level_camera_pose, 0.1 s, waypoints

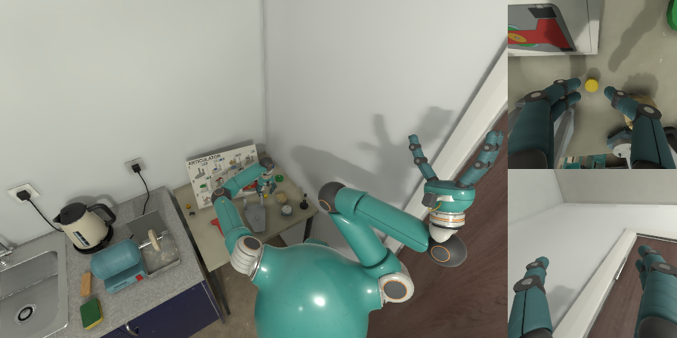R 386 363 415, 0 -77 64, 47 -57 -67, 126, tips 0 -75 146, 12 74 147, -12 74 147. L 10 1158 930, -2 100 -1, 97 2 24, 34, tips 0 26 146, 12 -25 147, -12 -25 147. Base. Camera 2045, -4 72 70, 100 5 0
R596591354500423564547443433126t500500500i500500500m500500500 L502790482498600499597502524034t500500500i500500500m500500500 B500500500

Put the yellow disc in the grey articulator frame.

R596591354500424565548443433126 L502793483498600499597502524034
